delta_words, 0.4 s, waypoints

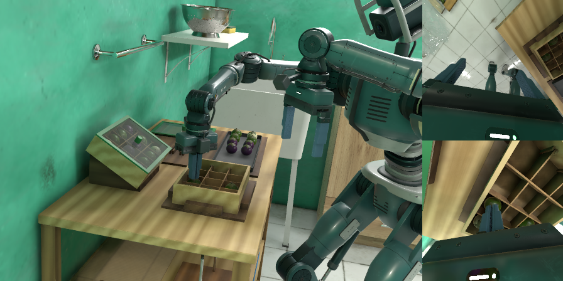R -3 493 1250, 1 100 0, 83 -1 55, 2. L 220 288 970, 0 100 0, -39 0 92, 110. Base. Camera 1318, 3 30 95, 100 -9 0

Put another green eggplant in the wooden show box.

R up 3 away 1 open 14
